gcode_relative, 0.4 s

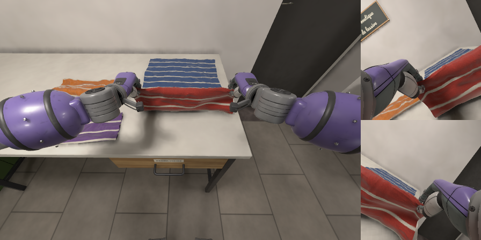R 586 -198 923, 49 5 -87, 87 -1 49, 0, tips 16 45 122, 21 58 125, 4 57 124, -13 55 122. L 588 164 924, 49 -5 -87, -87 -1 -49, 0, tips 16 -45 121, 21 -58 125, 4 -57 124, -13 -55 121. Base. Head 0 52. Camera 170 0 1281, 62 0 -79, 0 -100 0

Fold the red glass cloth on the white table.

T1 G91 G1 X-33.3 Y-0.1 Z-31.2 A0.0 B-4.9 C0.1 S0.0
T1 M100 (thumb) 0.1 1.1 -0.5
T1 M100 (middle) -0.2 -1.2 0.2
T1 M100 (ring) 0.0 -0.9 0.0
T2 G91 G1 X-33.1 Y0.4 Z-31.3 A0.0 B-5.3 C-0.1 S0.0
